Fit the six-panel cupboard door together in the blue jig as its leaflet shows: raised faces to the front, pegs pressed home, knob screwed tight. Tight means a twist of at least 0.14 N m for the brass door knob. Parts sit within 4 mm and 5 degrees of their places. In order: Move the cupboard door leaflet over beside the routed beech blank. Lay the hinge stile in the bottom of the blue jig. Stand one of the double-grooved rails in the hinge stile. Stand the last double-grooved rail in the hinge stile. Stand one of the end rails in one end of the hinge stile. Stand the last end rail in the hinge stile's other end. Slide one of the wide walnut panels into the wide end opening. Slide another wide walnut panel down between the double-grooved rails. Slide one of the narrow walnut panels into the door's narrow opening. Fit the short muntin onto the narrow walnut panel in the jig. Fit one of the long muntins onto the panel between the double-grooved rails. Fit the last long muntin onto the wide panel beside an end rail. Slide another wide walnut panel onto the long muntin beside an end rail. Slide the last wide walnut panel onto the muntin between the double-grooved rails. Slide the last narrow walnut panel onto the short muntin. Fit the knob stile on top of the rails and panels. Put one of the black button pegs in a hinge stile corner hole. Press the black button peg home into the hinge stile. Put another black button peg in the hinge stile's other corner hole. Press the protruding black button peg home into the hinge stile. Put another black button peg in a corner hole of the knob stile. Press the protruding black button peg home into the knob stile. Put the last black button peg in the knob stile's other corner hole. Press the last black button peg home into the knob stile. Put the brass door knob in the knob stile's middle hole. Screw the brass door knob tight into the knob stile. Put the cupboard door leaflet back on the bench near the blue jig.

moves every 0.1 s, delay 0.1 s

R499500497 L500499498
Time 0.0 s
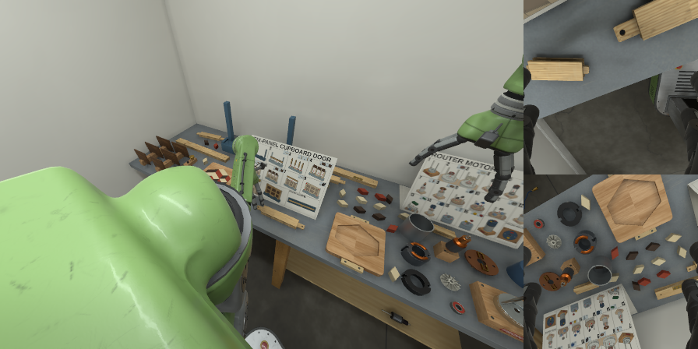C543 R611574329500600500440500580126t518426647i518574647m482574647r482426647e575532263 L484654382500600500560500420126t518574647i518426647m482426647r482574647e480612307 E553543

E491500
E467501
E434503
E401505
E376506
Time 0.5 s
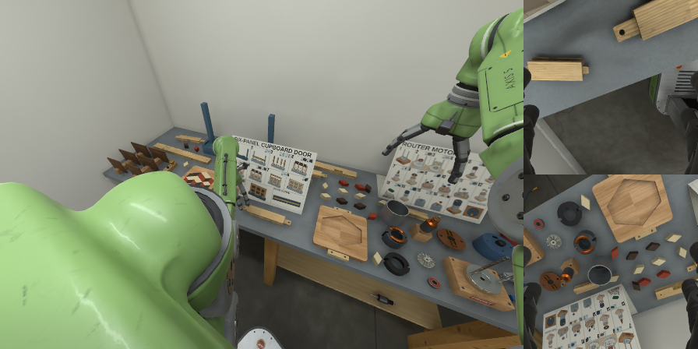C544 R594574346500600500428500569126t518426647i518574647m482574647r482426647e569533276 L459654378500600500572500431126t518574647i518426647m482426647r482574647e468611303 E544543

E365506
E369505
E388504
E420503
hold
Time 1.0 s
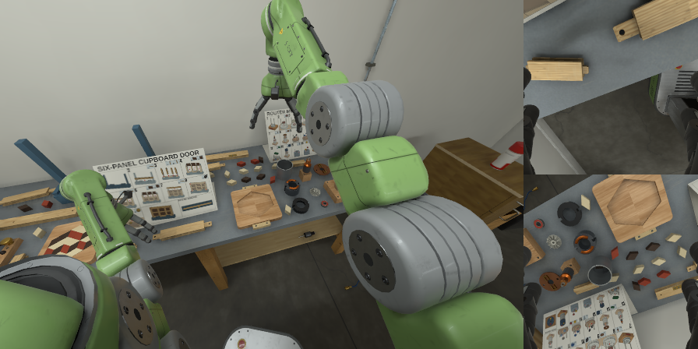C545 R502574380500600500400500510126t518426647i518574647m482574647r482426647e525532309 L376653323500600500599500490126t518574647i518426647m482426647r482574647e428611269 E506545

hold
hold
hold
hold
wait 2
R502498497 L501497499
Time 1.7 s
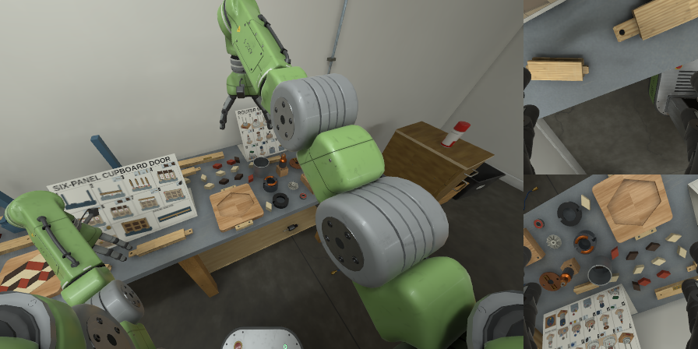C545 R486574380500600500400500499126t518426647i518574647m482574647r482426647e517532312 L367653309500600500600500500126t518574647i518426647m482426647r482574647e425611261 E500545

R502493497e500493500 L501492499e499493501
R502486497e500483499 L501484499e499486501
R502477497e500480500 L501477499e499479501
R502473497e499482502 L501473498e499475501
R502470497e500481502 L501470499e499473501
